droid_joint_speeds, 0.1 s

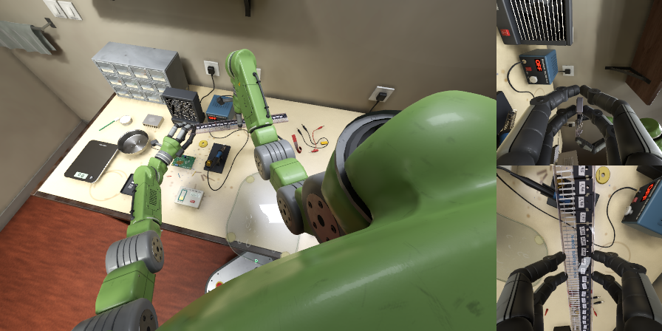R joints 13 21 34 60 115 154 124, 579 -312 219, 0 0 -100, 93 -37 0, 37, tips 18 -27 145, 18 26 145, -18 26 146, -18 -27 146. L joints -12 14 31 28 121 -56 81, 673 -110 216, 54 -84 0, 0 0 100, 0, tips 18 7 146, 18 -6 146, -18 -9 148, -18 11 148. Torso joints 774. Head -32 60. Camera 91 -36 844, 42 -26 -87, -52 -85 0

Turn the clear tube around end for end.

[0.04, -0.06, 0.06, 0.01, -0.03, 0.03, -0.07, 0.82, 0.000, 0.000, 0.000, 0.000, 0.000, 0.000, 0.000, 0.000, 0.000, 0.000, 0.000, 0.000, 0.05, 0.01, 0.00, 0.00, -0.01, -0.06, 0.03, 1.00, 0.000, 0.000, 0.000, 0.000, 0.000, 0.000, 0.000, 0.000, 0.000, 0.000, 0.000, 0.000, 0.000, 0.00, 0.00]
